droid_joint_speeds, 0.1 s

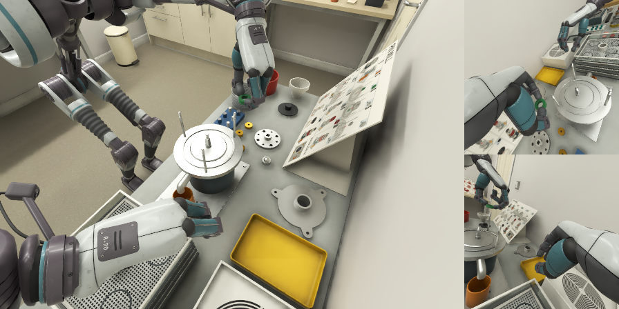R joints -38 115 68 83 154 -41 -52, 857 -357 180, 15 46 -88, 69 58 43, 15, tips 21 40 153, 30 75 154, 6 75 154. L joints 124 30 -72 98 75 -73 34, 793 -54 220, -6 -8 -99, -82 58 0, 12, tips 25 -34 133, 26 -78 135, 9 -56 78. Torso joints 286. Base. Camera 978 -442 540, -31 55 -77, 86 50 1

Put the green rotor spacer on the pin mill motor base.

[0.00, 0.00, 0.00, 0.00, 0.00, 0.00, 0.00, 0.88, 0.000, 0.000, 0.000, 0.000, 0.000, 0.000, 0.000, 0.000, 0.000, 0.09, -0.33, -0.10, 0.10, -0.30, -0.17, 0.71, 0.93, 0.000, 0.000, 0.000, 0.000, 0.000, 0.000, 0.000, 0.000, 0.000, 0.001, 0.000, 0.000, 0.00]
